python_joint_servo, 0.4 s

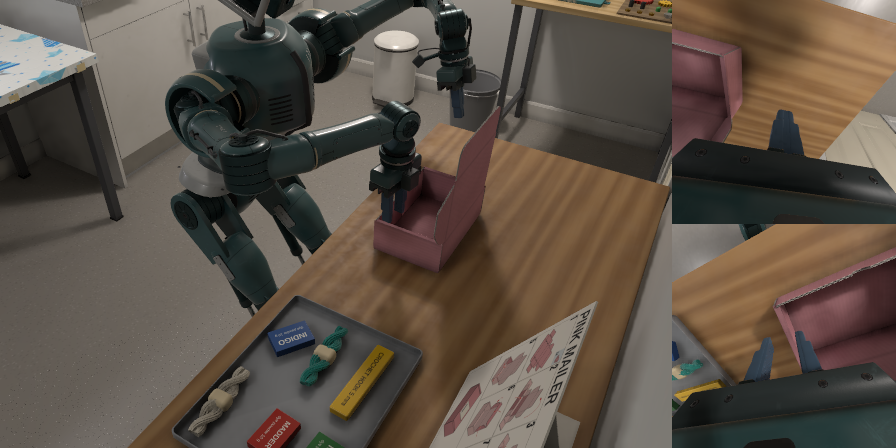R joints 105 35 -97 101 -78 89 -106, 451 -126 921, 1 0 -100, 15 99 0, 32. L joints 125 58 -111 117 101 -81 56, 434 239 976, 23 -4 -97, 0 100 -4, 0. Torso joints 293. Base. Camera 872 -1025 1682, -41 66 -63, 85 53 0
right.servo_j([1.824, 0.612, -1.700, 1.768, -1.369, 1.546, -1.847])
right.gripper.move(0.032)
left.servo_j([2.189, 1.016, -1.932, 2.037, 1.757, -1.421, 0.982])
left.gripper.move(0.000)
torso.move(0.293)
base.move(0.000, 0.000, 0.000)

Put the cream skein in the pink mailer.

right.servo_j([1.861, 0.934, -1.703, 1.984, -1.377, 1.599, -1.714])
right.gripper.move(0.047)
left.servo_j([2.206, 1.047, -1.942, 2.109, 1.702, -1.439, 1.021])
